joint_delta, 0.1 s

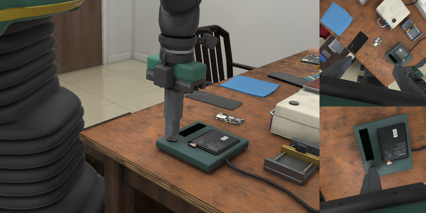R joints 35 80 62 113 -91 60 20, 434 -97 808, 0 0 -100, 83 -56 0, 0. L joints -6 25 6 91 -3 64 13, 513 110 1084, 0 0 -100, 0 -100 0, 110. Torso joints 684. Camera 491 -746 1121, -12 92 -38, 99 15 5

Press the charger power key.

R497508492494491495501501 L500499500500500501500500
